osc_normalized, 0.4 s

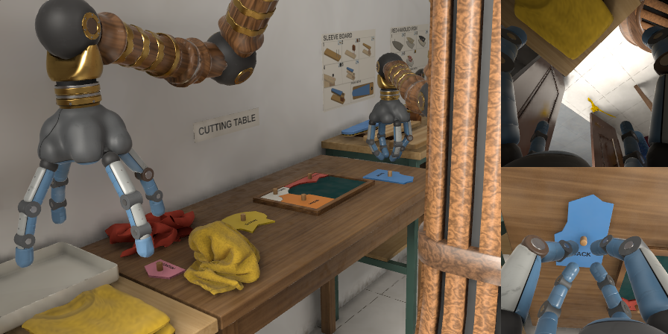R 428 -635 80, 0 0 -100, 63 77 0, 32, tips 0 -26 179, 26 0 179, 0 26 179, -26 0 179. L 302 515 242, 0 0 -100, 0 -100 0, 195, tips 0 110 179, 110 0 179, 0 -110 179, -110 0 179. Base. Camera -352 898 514, 65 -72 -26, -75 -66 -6

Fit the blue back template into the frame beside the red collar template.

[-0.010, -0.005, -0.177, 0.003, 0.002, 0.007, 0.68, 0.000, 0.000, 0.000, 0.000, 0.000, 0.000, 0.000, 0.000, 0.000, 0.000, 0.000, 0.000, 0.000, 0.000, 0.000, 0.000, 0.000, 0.000, -1.00, 0.000, 0.000, 0.000, 0.000, 0.000, 0.000, 0.000, 0.000, 0.000, 0.000, 0.000, 0.000, 0.000, 0.000, 0.000]
